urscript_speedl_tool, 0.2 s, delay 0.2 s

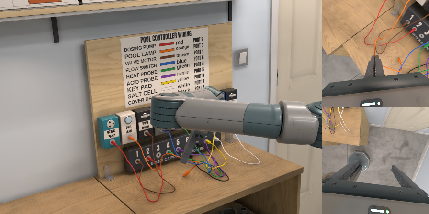R 765 223 1730, 0 100 0, 85 0 53, 128. L 51 645 1459, -42 91 -2, -3 0 100, 3. Base. Camera 783, -2 29 96, 100 5 0

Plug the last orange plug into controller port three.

speedl(in_tool([0.000, 0.000, 0.000, 0.00, 0.00, 0.00]), a=5) # right
rq_move(0) # right
speedl(in_tool([0.060, 0.088, -0.131, 0.00, 0.00, 0.00]), a=5) # left
rq_move(255) # left
set_base([0.000, 0.000, 0.00])
